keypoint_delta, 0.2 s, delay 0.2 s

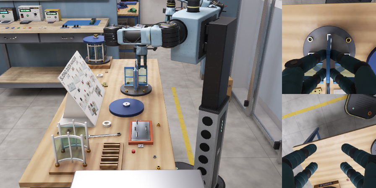R 196 433 1954, -2 100 0, -26 -1 -96, 40, tips 19 -28 131, 19 28 131, -19 28 131, -19 -29 131. L 4 597 1619, 2 100 2, -2 2 -100, 0, tips 19 7 130, 19 -9 131, -19 -9 130, -19 6 131. Base. Camera 755, 0 44 90, 100 1 0

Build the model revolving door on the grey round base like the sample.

R500500500500500500500500500t500500500i500501500m500501500r500500500 L500510500t500482490i500531480m500528481r500471481 B500500500
